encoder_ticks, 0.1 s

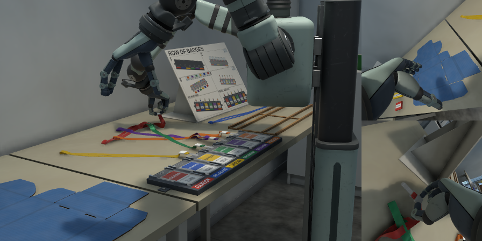R joints 117 -4 8 83 52 -51 99, 473 -292 38, -1 -1 -100, -61 -79 1, 7, tips 15 25 90, 16 52 91, 5 38 53, -8 35 47. L joints 155 2 -86 121 -71 -21 -35, 327 458 270, 0 0 -100, -100 0 0, 81, tips 13 10 103, 18 -89 104, 3 -90 105, -11 -90 102. Torso joints 665. Base. Camera 52 1310 427, 20 -95 -24, -98 -20 -2
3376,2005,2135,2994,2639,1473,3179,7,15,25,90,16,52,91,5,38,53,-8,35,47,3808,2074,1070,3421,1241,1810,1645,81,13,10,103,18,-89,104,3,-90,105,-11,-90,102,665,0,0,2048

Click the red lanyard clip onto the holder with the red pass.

3417,1971,2130,3022,2625,1499,3117,0,15,31,88,16,46,89,5,38,53,-8,36,47,3807,2074,1070,3421,1241,1810,1645,81,13,10,103,18,-89,104,3,-90,105,-11,-90,102,665,0,0,2048
